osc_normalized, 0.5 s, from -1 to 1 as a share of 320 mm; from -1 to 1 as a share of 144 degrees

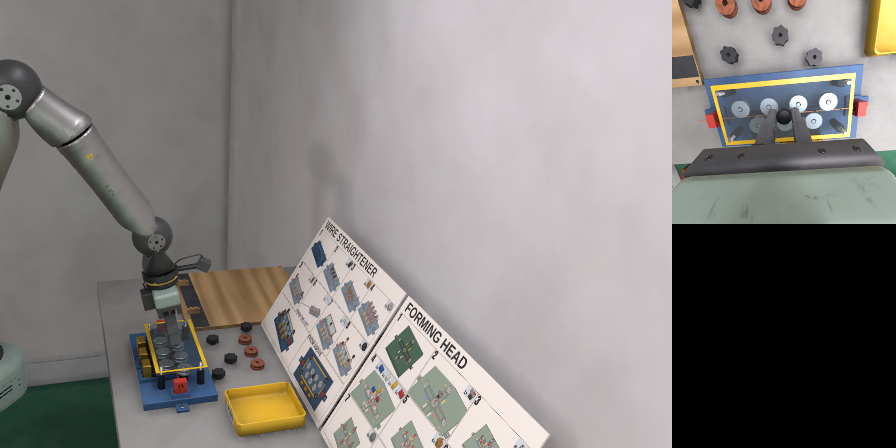R 257 -340 68, 11 -14 -98, -80 -59 0, 21. Base. Camera -945 -993 807, 91 25 -33, 29 -96 7

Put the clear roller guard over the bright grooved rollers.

[0.000, 0.000, -0.019, 0.000, 0.000, 0.000, 0.84, 0.000, 0.000, 0.000]
